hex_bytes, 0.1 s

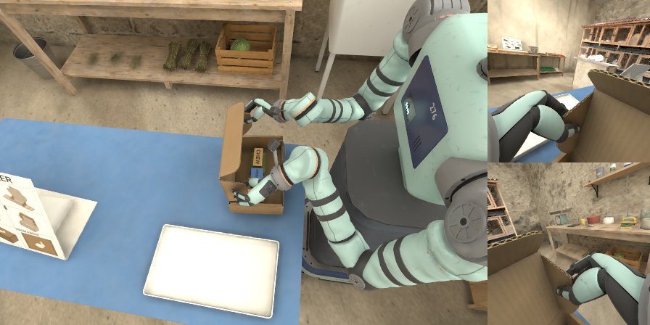R -45 646 508, -77 59 -24, -29 1 96, 0, tips 16 31 104, 22 43 105, 3 41 104. L -63 646 277, -73 59 35, 43 -1 90, 0, tips 14 -32 104, 17 -44 106, 3 -42 104. Base. Camera 1616, -6 87 49, 100 7 0

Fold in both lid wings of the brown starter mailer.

80182C8048877D97C0FFF7FC7828338358828407FB8188127F37CC7E77BE7E8820FFF80087383380D78E8338007F480C800800800
